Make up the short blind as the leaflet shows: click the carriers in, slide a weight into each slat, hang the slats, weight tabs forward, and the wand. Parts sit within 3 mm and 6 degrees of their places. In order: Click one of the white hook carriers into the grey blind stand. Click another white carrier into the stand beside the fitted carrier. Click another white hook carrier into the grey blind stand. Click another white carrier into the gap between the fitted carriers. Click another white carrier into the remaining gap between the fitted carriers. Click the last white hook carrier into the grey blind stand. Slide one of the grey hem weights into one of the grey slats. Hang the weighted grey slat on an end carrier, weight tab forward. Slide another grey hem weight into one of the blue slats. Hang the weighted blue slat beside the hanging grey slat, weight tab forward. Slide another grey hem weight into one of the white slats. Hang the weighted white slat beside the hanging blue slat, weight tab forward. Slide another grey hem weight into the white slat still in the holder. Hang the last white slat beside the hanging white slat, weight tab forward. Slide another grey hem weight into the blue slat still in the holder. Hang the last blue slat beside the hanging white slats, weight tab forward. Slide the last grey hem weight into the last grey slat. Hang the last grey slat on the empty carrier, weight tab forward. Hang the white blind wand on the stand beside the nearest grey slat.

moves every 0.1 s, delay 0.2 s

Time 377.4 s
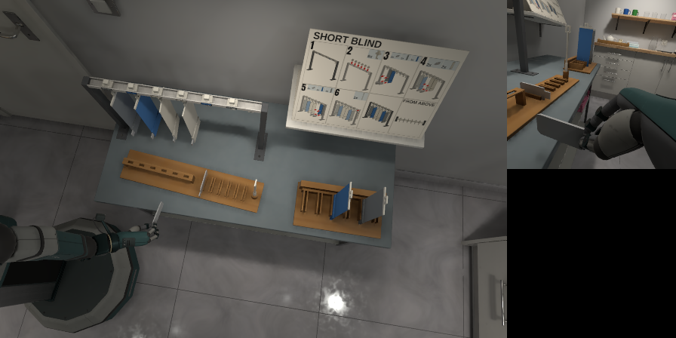C575 R414815280527581552595486472000t515542624i521554625m501552625e363690256

B517500501
B524500501
B531500501
B538500501
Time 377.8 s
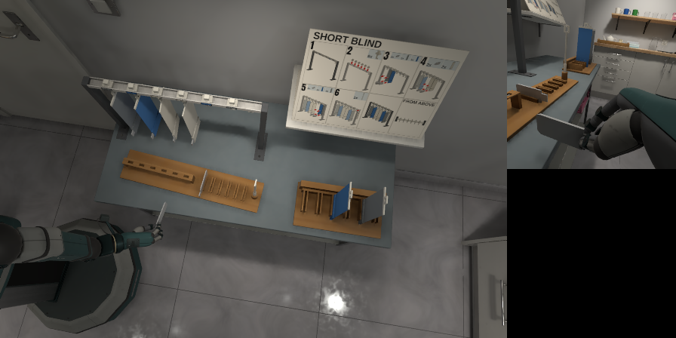C575 R420815279527581552595485472000t515542624i521554625m501552625e369690254

B543500501
B548500502
B553500502
B559500502
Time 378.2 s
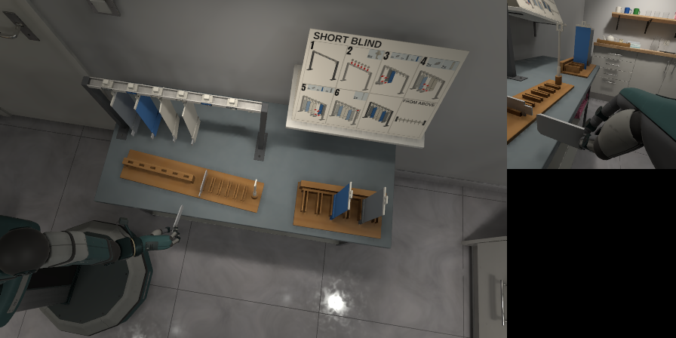C575 R438815277527581552595486473000t515542624i521554625m501552625e387690252

B563500502
B566500502
B569500502
Rt505541474i498472483m504485491 B571500502
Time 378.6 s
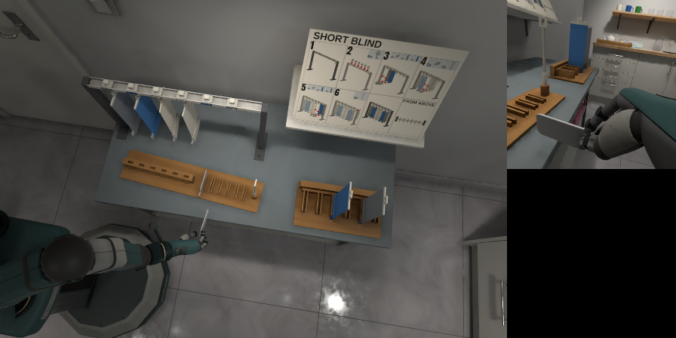C575 R464815273527581552595485473000t515542624i521554625m501552625e413690248

B573500503
B573500503
B573500503
B572500502
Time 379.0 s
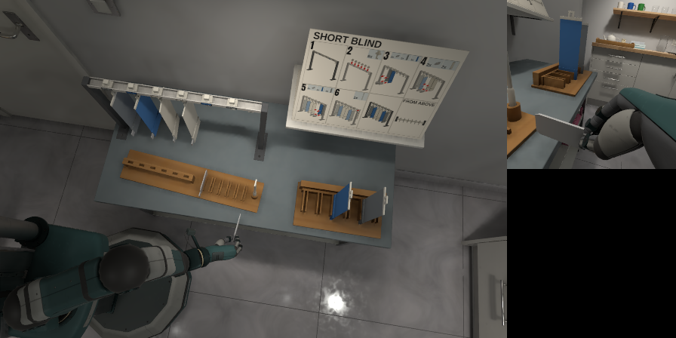C575 R491815269527581552595486474000t515542624i521554625m504553625e436690244

B571500502
B569500502
B567500503
B564500502
